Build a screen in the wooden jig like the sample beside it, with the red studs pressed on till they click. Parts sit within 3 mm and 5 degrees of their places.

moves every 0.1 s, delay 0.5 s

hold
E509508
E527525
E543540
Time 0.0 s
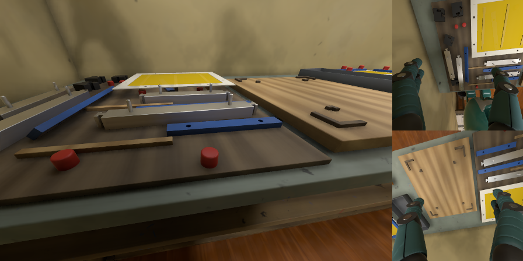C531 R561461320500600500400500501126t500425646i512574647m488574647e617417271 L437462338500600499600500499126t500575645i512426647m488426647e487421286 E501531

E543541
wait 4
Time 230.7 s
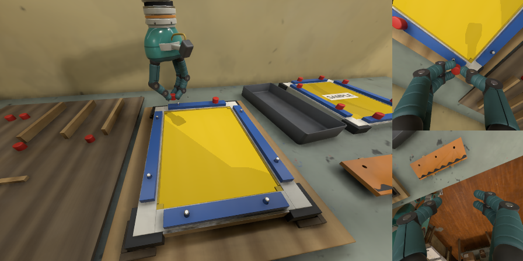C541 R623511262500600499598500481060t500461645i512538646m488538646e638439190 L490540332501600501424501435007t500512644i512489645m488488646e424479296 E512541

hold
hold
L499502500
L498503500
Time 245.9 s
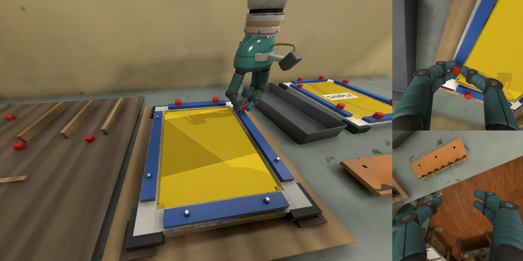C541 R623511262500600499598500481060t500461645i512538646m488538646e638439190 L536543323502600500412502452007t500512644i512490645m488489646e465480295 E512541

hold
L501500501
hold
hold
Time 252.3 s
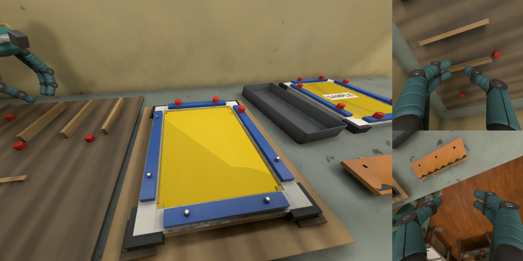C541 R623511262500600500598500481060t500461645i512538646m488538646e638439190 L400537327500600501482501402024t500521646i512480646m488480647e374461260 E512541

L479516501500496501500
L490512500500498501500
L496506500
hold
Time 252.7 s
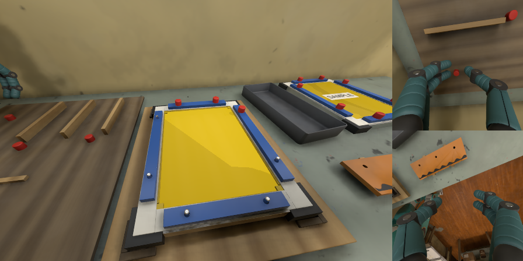C541 R623511262500600499598500481060t500461645i512538646m488538646e638439190 L374541327500600501499501400024t500521646i512480646m488480647e371460255 E512541

hold
L501506500
L501511500
L500514500e502504502
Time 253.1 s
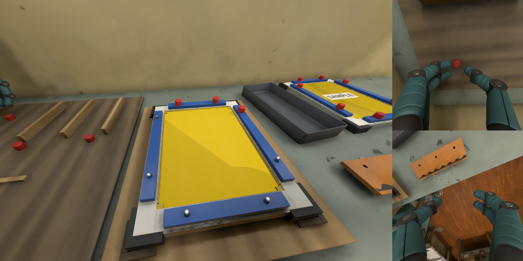C541 R623511262500600499598500481060t500461645i512538646m488538646e638439190 L366546327500600501504501400024t500521646i512480646m488480647e371464256 E512541

L499513500e502503503
L500511500
L501510500t500496500i500503501m500505500
L500507500t500495500i500504501
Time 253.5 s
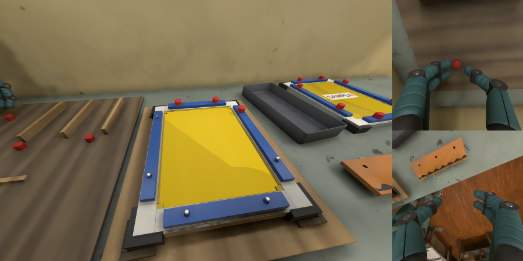C541 R623511262500600499598500481060t500461645i512538646m488538646e638439190 L366548327500600501504501400024t500521646i512480646m488480647e371465256 E512541

L500504500t500495500i500505500m500506500
Lt500495500i500506500m500506500
Lt500497500i500503500m500502500
Lt500489496i500508497m500508497
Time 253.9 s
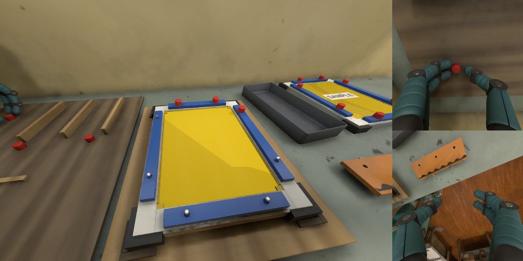C541 R623511262500600499598500481060t500461645i512538646m488538646e638439190 L366553327500600501504501400024t500521646i512480646m488480647e372467257 E512541

Lt500481491i500514494m500514494
Li500513494m500515493
Lt500485493i500511495m500514494
L500499500t500487494i500510496
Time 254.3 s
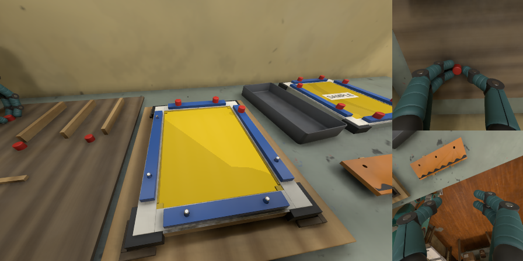C541 R623511262500600499598500481060t500461645i512538646m488538646e638439190 L366555327499600501504501400013t500516646i512486647m488487647e372468258 E512541

L503492499500501500500
L508483499500503500500
L523474498500508500500
L540469496500513500500
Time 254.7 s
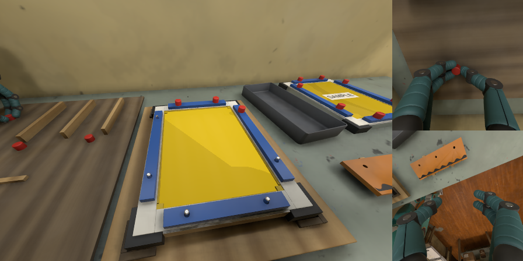C541 R623511262500600499598500481060t500461645i512538646m488538646e638439190 L366555327499600501504501400007t500512644i512490645m488488646e372468258 E512541

L555473494500517500500
L563481493500520500500
L566491492499521499500
L567497493499521499500
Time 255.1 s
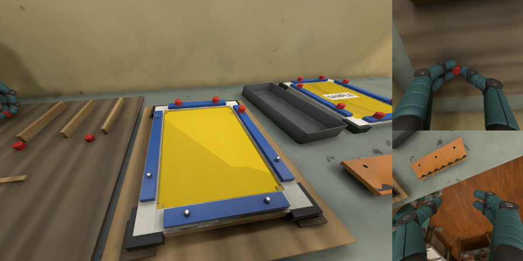C541 R623511262500600499598500481060t500461645i512538646m488538646e638439190 L369550327499600501501501400007t500512644i512490645m488488646e372466257 E512541

L567501492500521500500
L567500492500521500500e513512522
L567500492499522500500e517514526
L567500493499522499500e521517528
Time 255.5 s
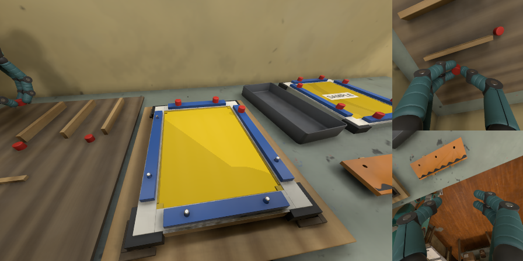C541 R623511262500600499598500481060t500461645i512538646m488538646e638439190 L393540324499600502474502403007t500512644i512490645m488488646e371459255 E512541

L566501493500521499500e525519530
L566501493500521500500e530519531
L566501492500521500500
L566499493500521499500
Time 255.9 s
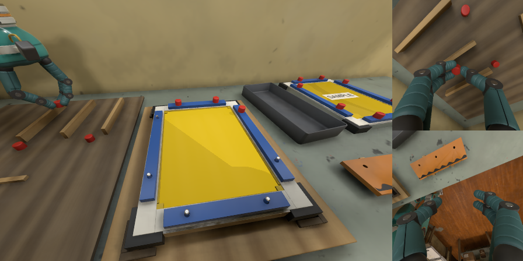C541 R623511262500600499598500481060t500461645i512538646m488538646e638439190 L421540321500600501446501416007t500512644i512490645m488488646e375464262 E512541

L561501492499520500500
L555500494500518500500
L543500495500513500500
L530501496500509500500
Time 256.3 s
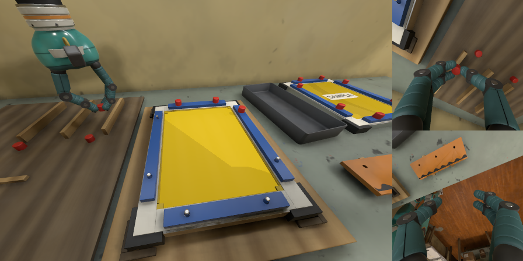C541 R622511262500600499598500481060t500461645i512538646m488538646e638439190 L450540318500600501422501438007t500512644i512490645m488488646e386472275 E512541

L516501498500505499500
L506502500500502499500
L501502500
L500502500
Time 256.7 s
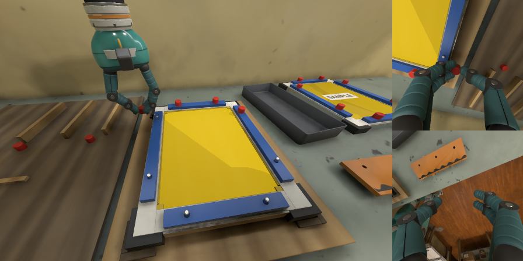C541 R623511262500600499598500481060t500461645i512538646m488538646e638439190 L475540315501600501408501462007t500512644i512490645m488488646e403478287 E512541

L500502500
hold
hold
hold
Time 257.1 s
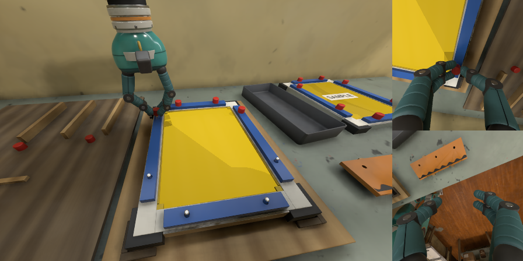C541 R623511262500600499598500481060t500461645i512538646m488538646e638439190 L482541315501600501405501468007t500512644i512490645m488488646e410480291 E512541

L499501500
L499502499
L499503499
L500504500
L500504500
L500504500
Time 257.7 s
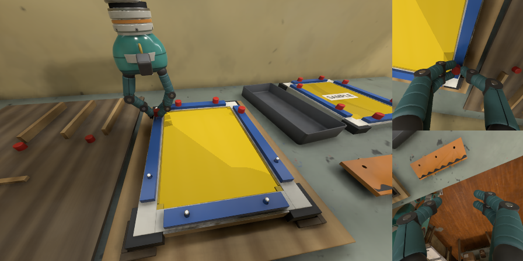C541 R623511262500600499598500481060t500461645i512538646m488538646e638439190 L482541315501600501405502468007t500512644i512490645m488488646e410481291 E512541

hold
hold
hold
Lt500493497i500505498m500507497
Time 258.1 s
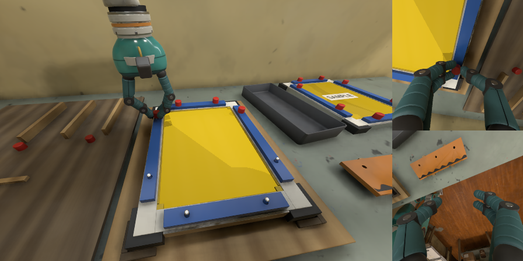C541 R623511262500600499598500481060t500461645i512538646m488538646e638439190 L481543314501600500405501468007t500512644i512490645m488488646e410481290 E512541

L500501500t500499500i500501500m500501500
Lt500501500i500498500m500498500
L500501500t500502500i500497500m500497500
L500497500t500503500i500496500m500496500
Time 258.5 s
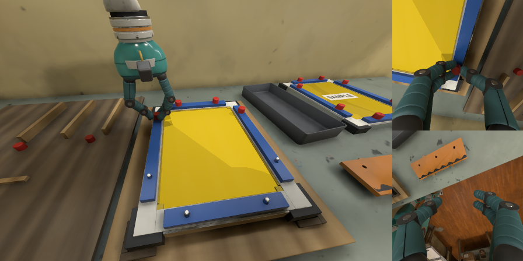C541 R623511262500600499598500481060t500461645i512538646m488538646e638439190 L481544314501600500405501468007t500512644i512490645m488488646e410482290 E512541

L501492500t500506500i500494500m500494500
L505489502t500506500i500493500m500494500
L510491504500500501500t500504500m500496500
L513495505i500497501
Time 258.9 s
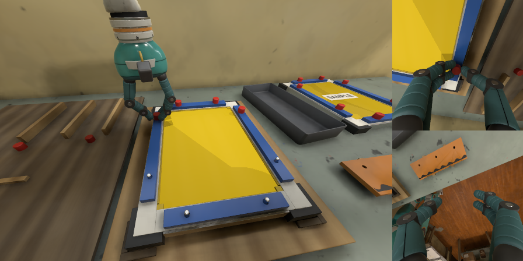C541 R623511262500600499598500481060t500461645i512538646m488538646e638439190 L481544314501600501405502468010t500514645i512488646m488486647e410482290 E512541

L513499505499500501500
L508502503
L503503501
L500504500
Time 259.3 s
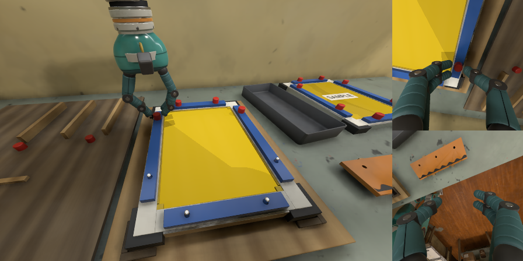C541 R623511262500600499598500481060t500461645i512538646m488538646e638439190 L483541315501600501405502468022t500520645i512482646m488480646e411481291 E512541

L499507499t500500501
L499511499t500501501
L498514499
L498517499
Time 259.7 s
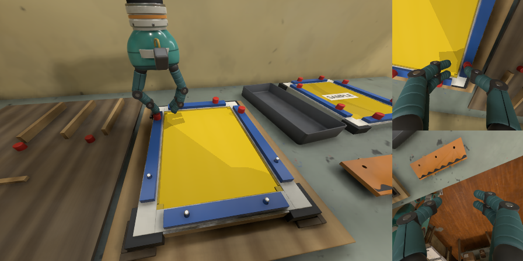C541 R623511262500600499598500481060t500461645i512538646m488538646e638439190 L487540316500600500405500468025t500521645i512480647m488479646e416481293 E512541

L498519499t500503503
L499519499
Lt500505504
hold
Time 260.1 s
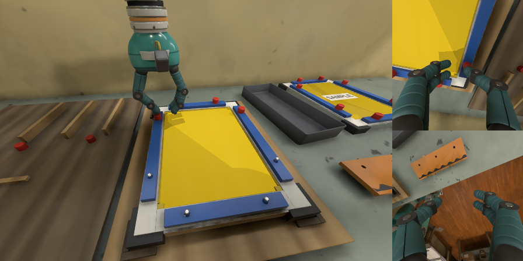C541 R623511262500600499598500481060t500461645i512538646m488538646e638439190 L487541317500600500405500468023t500520644i512480647m488479646e416481293 E512541

Lt500507505
L500517499
L500511499t500508506
L498504499500501498500t500508506e493498499
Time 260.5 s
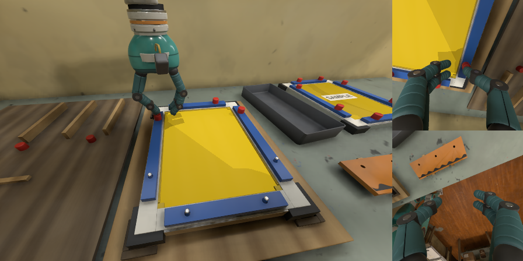C540 R623512262500600499598500481060t500461645i512538646m488538646e638439191 L486542317499600500405499468022t500518643i512480647m488479646e417482294 E512541

L491498497500503498500t500509505
L481494495501507498500
L465494493501513498500t500509502
L453496490500518498500t500498498
L444500488499521499500t500495497
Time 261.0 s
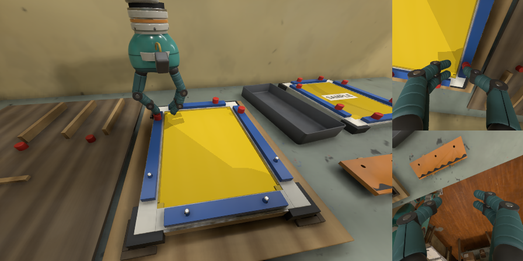C541 R623512262500600499598500481060t500461645i512538646m488538646e638439191 L486541317498600500405498468022t500519644i512480647m488479646e417481294 E512541

L442502489500523500500
L443506489500523500500t500497498
L446510488499522500500
L456515490499518500500
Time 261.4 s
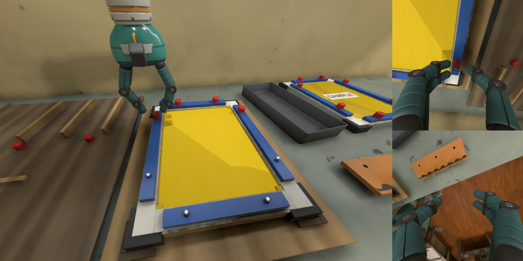C541 R622510262500600500598500481060t500461645i512538646m488538646e638439190 L478538315500600501402500478031t500527649i512480647m488479647e408477290 E512541

L467518494500513500500
L480517496500508500500
L490512498500504500500
L497506500
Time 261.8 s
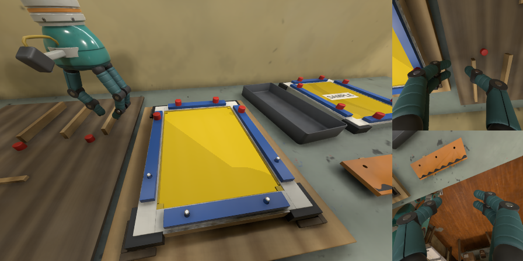C541 R623511262500600500598500481060t500461645i512538646m488538646e638439190 L454539310501600501401501511026t500522646i512480647m488479647e387471277 E512541

L499503500
hold
hold
hold
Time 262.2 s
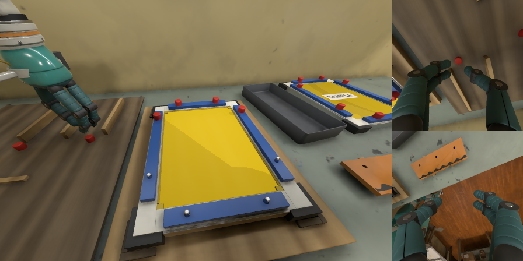C541 R623511262500600500598500481060t500461645i512538646m488538646e638439190 L439545306501600500405501531025t500521645i512480647m488479647e378468267 E512541

hold
L500505500
L500510500499500500500
L500514499
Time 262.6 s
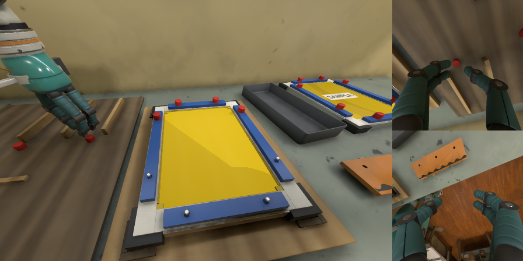C541 R623511262500600499598500481060t500461645i512538646m488538646e638439190 L438547306501600500405501532025t500521645i512480647m488479647e378468266 E512541

L500514500
L500512500
L500510500t500496500i500504500m500504500
L500507500t500495500i500505500m500505500
L500504500i500505500
Lt500496500i500505500m500505500
